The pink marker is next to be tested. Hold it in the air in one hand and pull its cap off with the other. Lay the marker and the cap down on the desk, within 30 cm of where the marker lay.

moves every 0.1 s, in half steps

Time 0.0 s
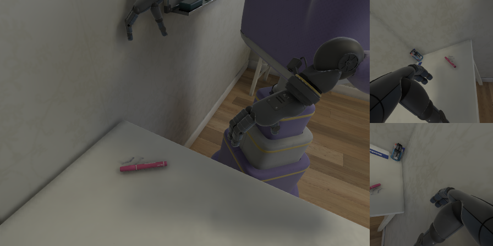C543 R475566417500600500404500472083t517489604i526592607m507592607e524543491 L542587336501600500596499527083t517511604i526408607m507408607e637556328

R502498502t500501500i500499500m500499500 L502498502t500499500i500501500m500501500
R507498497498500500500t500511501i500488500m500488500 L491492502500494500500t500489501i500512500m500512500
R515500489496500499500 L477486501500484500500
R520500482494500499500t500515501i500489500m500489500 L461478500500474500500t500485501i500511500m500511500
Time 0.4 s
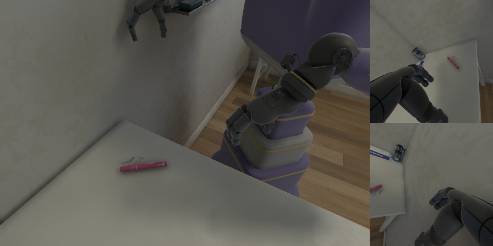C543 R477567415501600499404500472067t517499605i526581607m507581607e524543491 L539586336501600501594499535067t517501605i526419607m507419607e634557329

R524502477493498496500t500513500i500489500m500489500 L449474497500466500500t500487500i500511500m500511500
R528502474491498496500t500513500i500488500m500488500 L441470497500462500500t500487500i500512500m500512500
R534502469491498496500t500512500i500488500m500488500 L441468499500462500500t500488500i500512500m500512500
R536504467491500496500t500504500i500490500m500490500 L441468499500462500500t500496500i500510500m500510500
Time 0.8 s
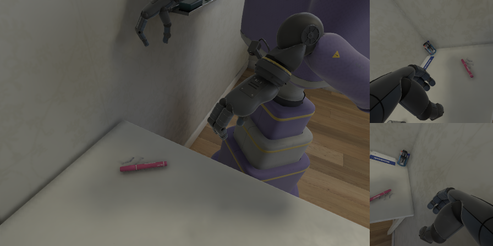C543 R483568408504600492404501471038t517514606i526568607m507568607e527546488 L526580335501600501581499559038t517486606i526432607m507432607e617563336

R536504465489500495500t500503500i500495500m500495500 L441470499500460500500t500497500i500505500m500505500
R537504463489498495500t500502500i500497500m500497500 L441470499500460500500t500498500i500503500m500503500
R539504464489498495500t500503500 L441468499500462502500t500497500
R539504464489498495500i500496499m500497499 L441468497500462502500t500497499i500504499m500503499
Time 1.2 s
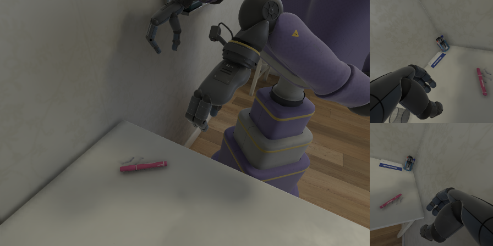C543 R490569400507598484405502470031t517516606i526563607m507563607e530549484 L512574334500600501560499580031t517484606i526437607m507437607e597562343

R537504463488498497500t501511498i500491498m500495499 L441470497500462500500t501489498i500509498m500505499
R537504463490498498500t500501500i500500499m500500499 L441470499500462500500t500499500i500500499m500500499
R537504463491500496500i500502500m500502500 L441468499500462500500t500502501i500498501m500498501
R539504464489500495500e512506482 L441468499500460500500
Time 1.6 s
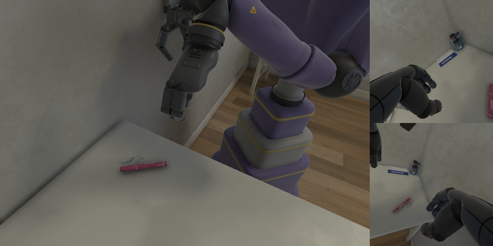C543 R498570391510597477405503469027t517519605i526562606m507562606e534551479 L499568333501600502535498594027t517481606i526438606m507438606e579556349

R539504464489498495500 L441470499500460500500
R536504465489498495500 L441470499500462500500i500499500m500499500
R536504465489498495500 L441468497500462500500
R534504469491498496500 L441470497500464502500
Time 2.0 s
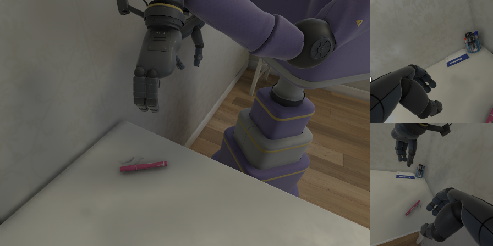C543 R506572383514594469405503468029t517518606i526562606m507562606e538553476 L486562333500600502506498600030t517482606i526437607m507437607e562543356

R528502474493500496500 L445472500500466502500e434412512
R523502479492500498500e500496492 L452474502500470500500e441404505
R520502482494500499500e490492498 L462478498500474500500e449402509
R515500487496500499500e490492498 L471484500500480500500e460410514
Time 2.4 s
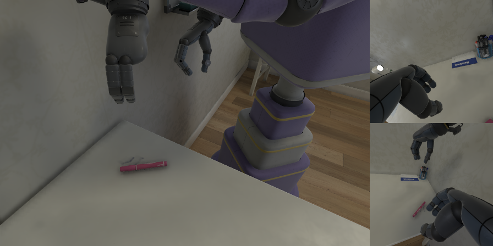C543 R511573378515592465406503467029t517518606i526562606m507562606e539553474 L475557332500600502485498599030t517482606i526437607m507437607e549524358

R510498494 L487490501500488500500
hold
hold
hold
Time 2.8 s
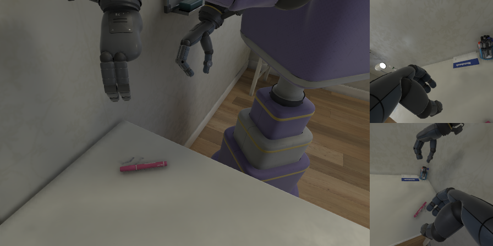C543 R511573377516592464406503467029t517518606i526562606m507562606e538553473 L474557332500600501481499598030t517482606i526437607m507437607e546518360

L504498501
hold
R503496503
hold
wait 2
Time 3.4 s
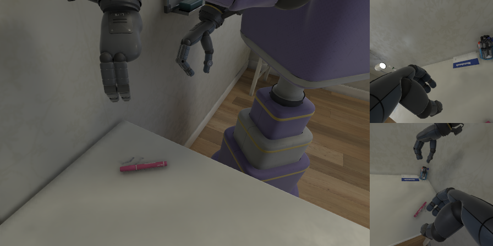C543 R511572378516592464406503467029t517518606i526562606m507562606e538553473 L474557332500600501481499598030t517482606i526437607m507437607e546518360

R502500502 L504500501
R502508502e498510500 L504508501e498508502
R502518500e498522500 L504516501e498522502
R502528500e496532499 L504528501e496536501
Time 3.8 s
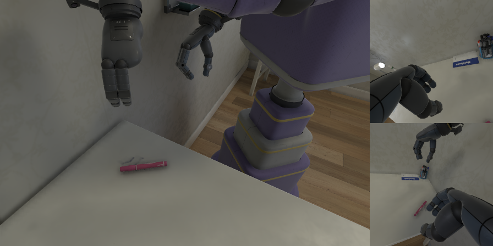C543 R511576378516592464406503467029t517518606i526562606m507562606e538555474 L474560332500600502481498598030t517482606i526437607m507437607e546520360

R502534500e496540499 L503534503e496544501
R502542502e496544499 L503542503e496550501
R502550502500500498500e498548502 L504550501e496552501
R502548502e498546500 L504548501e496552501
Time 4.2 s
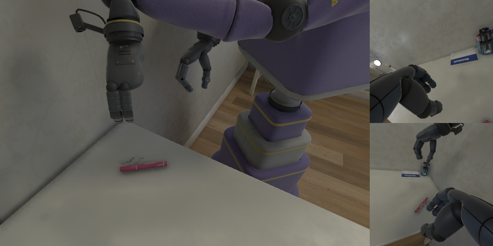C543 R511586378517592465406504467029t517518606i526562606m507562606e538565474 L474571332500600502481498598030t517482606i526437607m507437607e546532360

R502542500e496544499 L504542501e496550499
R502538500e496544499 L504536501e494548499
R502534500e494542499 L504534501e494548499
R502536502e494544499 L504536501e494548501
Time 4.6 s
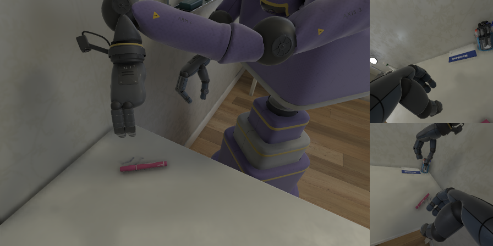C543 R511595378516592464406504467029t517518606i526562606m507562606e537574473 L474579332500600502481498598030t517482606i526437607m507437607e546544359

R502536502e494544499 L504536501e494548499
R502540502e494544501 L503540503e494548499
R502538500e494544499 L504538501e494548499
R500536500e494544499 L502536500e494548501
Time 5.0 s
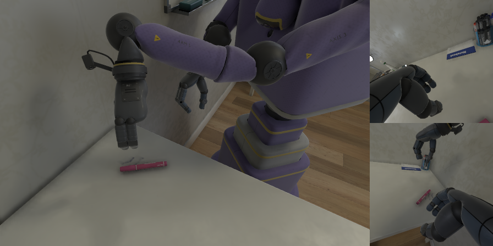C543 R511604378517592465406504467029t517518606i526562606m507562606e536584473 L474588332500600501481499598030t517482606i526437607m507437607e545556359

R502534500e492544498 L502534500500500500500e492548500
R502538500e492546498 L503538503e492550500
R502540502e494546499 L504540501e494552499
R502538502e494546499 L504538501e494550499
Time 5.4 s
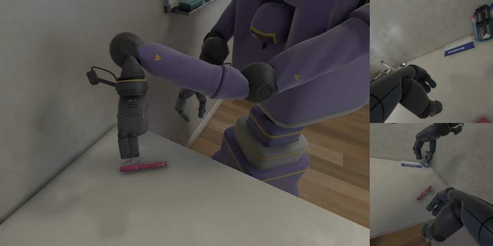C543 R511613378517592464406504467029t517518606i526562606m507562606e535594473 L474597332500600502481498598030t517482606i526437607m507437607e544568359

R502538502e494546499 L502536500e492550500
R502538500e492546498 L502536500e492550500
R502538500e492546498 L503536503e492552500
R502536500e492546498 L504536501e493552503
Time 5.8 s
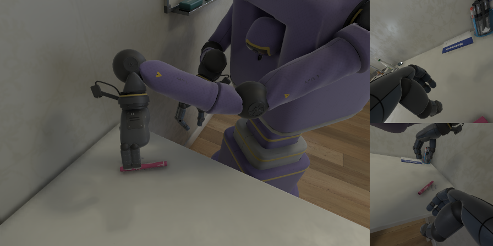C543 R511621378517592464406504467029t517518606i526562606m507562606e534604473 L474606332500600502482498598030t517482606i526437607m507437607e544580359

R502536500e492546498 L502538500e492552510
R502536500e492546498 L502538502e491552514
R502538500e492546498 L503536503e490552516
R502534500e492546498 L504532501e490552516
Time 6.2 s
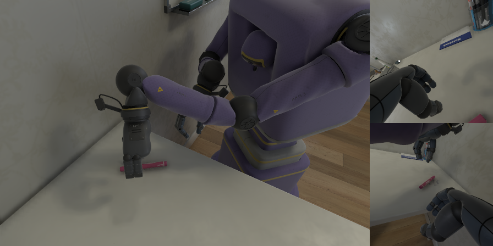C543 R511630378517592465406504467029t517518606i526562606m507562606e533614472 L474614332500600502482498598030t517482606i526437607m507437607e542593361

R502528502e491546496 L504526501e489550514
R502520502e489538495 L504520501e488542510
R502510500e492522498 L504510501e492522507
R504500501500500502500 Le495504505
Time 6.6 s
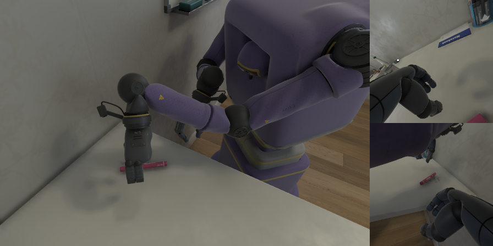C543 R511634378516592464406504467029t517518606i526562606m507562606e531622472 L474618332500600502482498598030t517482606i526437607m507437607e541602364

L503496503
hold
R500502500
hold
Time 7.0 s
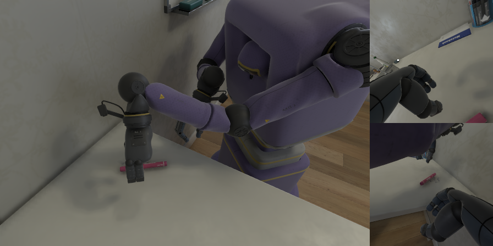C543 R511634378516592464406503467029t517518606i526562606m507562606e531622472 L474618332500600502482498598030t517482606i526437607m507437607e541602364

L500498502
L496500509
L492502517e494490499
L487502522e493488496
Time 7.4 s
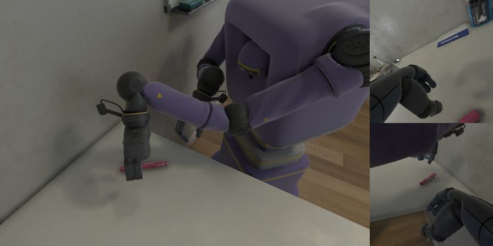C543 R511634378516592464406503467029t517518606i526562606m507562606e531622472 L473619335500600502482499598030t517482606i526437607m507437607e540601364

L482504527e488484499
L478508534e487480503
L477514538500500502500e487478505
L480522536e489480506
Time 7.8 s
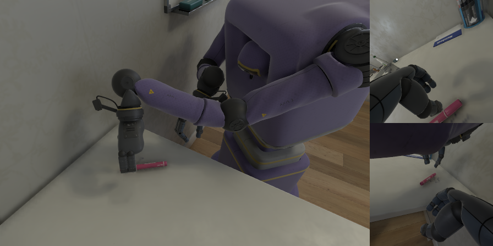C543 R511634378516592464406503467029t517518606i526562606m507562606e531622472 L468622342500600501481499598030t517482606i526437607m507437607e538598365

L483534531e491484504
L489538520e493490496
L496536509e497496493
L500532502e498498489
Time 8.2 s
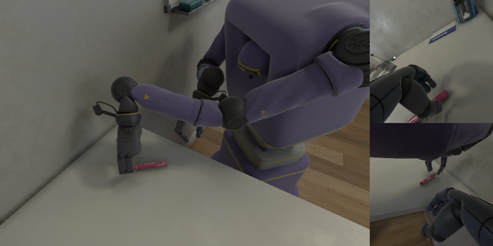C543 R511634378516592464406504467029t517518606i526562606m507562606e531622472 L465630345500600501481499598030t517482606i526437607m507437607e537596364

L502528502e498498489
L502520500e498498491
L502512500e497496495
hold
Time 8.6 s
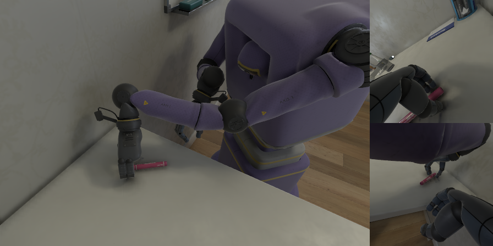C543 R511634378516592464406504467029t517518606i526562606m507562606e531622472 L465634345499600501481499598030t517482606i526437607m507437607e537596362

L504500501
hold
hold
L504502501
L504504501
L504506501
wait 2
Le496492489
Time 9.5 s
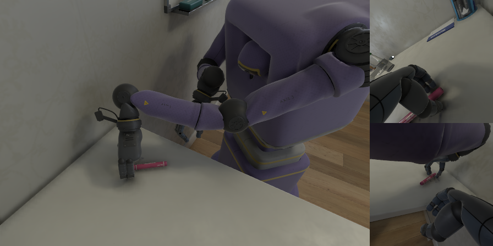C543 R511634378516592464406504467029t517518606i526562606m507562606e531622472 L465634345499600501481499598029t517482606i526437606m507437606e537596362

L503504503e495488476
Le495488474
Le495486474
Lt500501499e495484474
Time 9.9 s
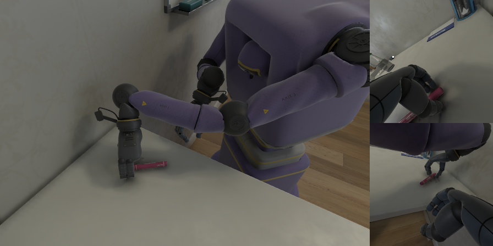C543 R511634378516592464406504467029t517518606i526562606m507562606e531622472 L465634345499600501481499598030t517482606i526437606m507437606e537594357

Le493482476
L503504503e493482478
Le494480480
Le494478482
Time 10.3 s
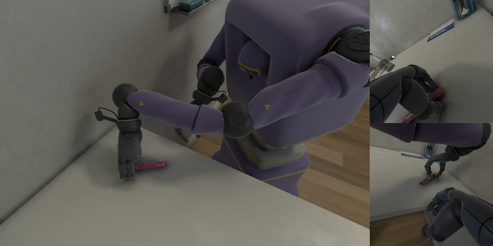C543 R511634378516592464406504467029t517518606i526562606m507562606e531622472 L465634345499600500481500598031t517483605i526437606m507437606e536590351

L503504503t500500501e493476484
Le493476484
Le493476486
Lt500499500m500501501e492476490
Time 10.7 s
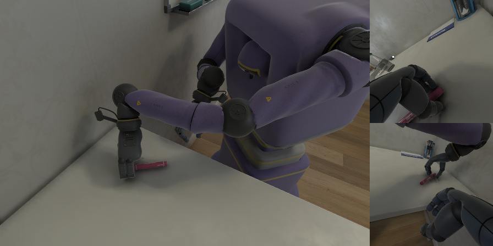C543 R511634378516592464406504467029t517518606i526562606m507562606e531622472 L465634345499600500481499598031t517483606i526437606m507437606e534585347

L503506505e493474492
Le493474494
Le493474496
Le492474498
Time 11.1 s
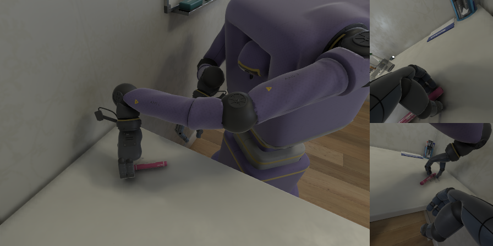C543 R511634378516592464406504467029t517518606i526562606m507562606e531622472 L465634345499600500481500598030t517483606i526437607m507437607e533578345

Le492474500
hold
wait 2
L503504505
Lt500495500i500505500m500506500
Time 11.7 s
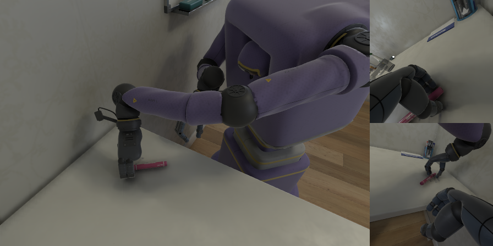C543 R511634378516592464406504467029t517518606i526562606m507562606e531622472 L465634345499600500481500598030t517483606i526437607m507437607e532574345

L503502503m500505500
Lt500495500i500505500m500505500
Lt500496500i500505500m500505500
Lt500496500i500505500m500505500
